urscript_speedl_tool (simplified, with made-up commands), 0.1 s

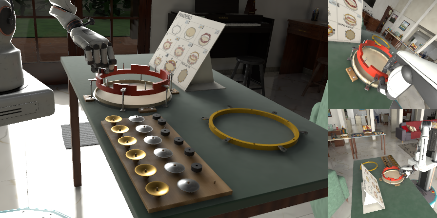R -207 367 1202, 21 97 -11, 76 -23 -61, 0, tips 24 55 154, 26 82 157, 10 64 89, -14 61 79, -31 59 72. Base. Camera 426, 2 38 92, 100 -6 0

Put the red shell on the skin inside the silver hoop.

speedl(in_tool([0.005, -0.002, 0.014, 0.00, 0.00, 0.00]), a=5)
rq_move(255)
set_thumb([0.000, 0.000, 0.000])
set_index([0.000, 0.000, 0.000])
set_middle([0.000, 0.000, 0.000])
set_ring([0.000, 0.000, 0.000])
set_little([0.000, 0.000, 0.000])
set_base([0.000, 0.000, 0.00])
